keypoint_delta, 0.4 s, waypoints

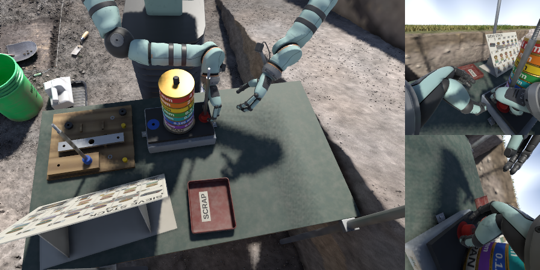R 53 772 494, -30 94 -16, 44 -1 -90, 40, tips 12 13 104, 17 66 105, 3 66 105. L 153 672 487, -71 71 0, 0 0 100, 49, tips 12 -9 104, 18 -71 105, 3 -70 105. Base. Camera 1587, 4 89 46, 100 -4 0

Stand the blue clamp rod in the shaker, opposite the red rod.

R497478553495500490514500491t500500500i500501500m501501500 L501500500500500505500500496t500500500i499500500m500500500 B500500500
